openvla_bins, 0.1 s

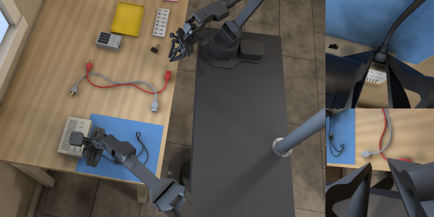R 38 -211 1274, -51 62 59, -12 -74 66, 26. L -309 171 1249, -57 26 78, -14 91 -40, 18. Camera 1257, 6 -41 -91

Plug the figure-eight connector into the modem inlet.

128 128 128 128 128 128 98 128 128 128 128 128 128 55
